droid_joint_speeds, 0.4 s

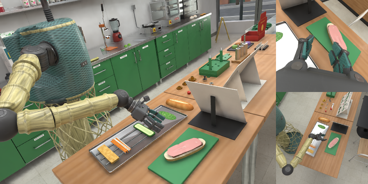R joints 71 59 85 122 25 54 71, 743 -202 121, 71 17 -69, 23 -97 1, 59. Torso joints 797. Base. Camera 1084 -944 708, -45 78 -43, 89 41 -19

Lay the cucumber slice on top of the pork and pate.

[-0.23, -0.24, 0.09, 0.26, -0.35, 0.98, 0.75, 0.47, 0.001, 0.000, 0.000, 0.000]
